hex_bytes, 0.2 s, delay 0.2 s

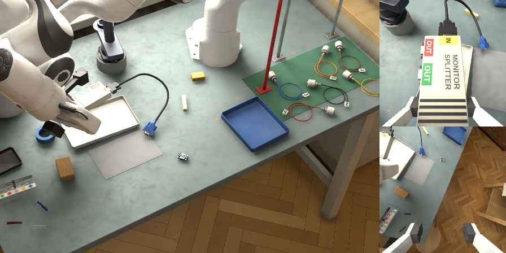R -217 1138 969, 46 87 18, 78 -30 -54, 60. L -276 1375 1249, 45 79 41, 67 0 -74, 60. Camera 1492, 3 76 65, 100 -4 0

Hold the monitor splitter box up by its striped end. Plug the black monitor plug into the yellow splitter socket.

7FF7FF8008008008004007637FF8DD800800800608
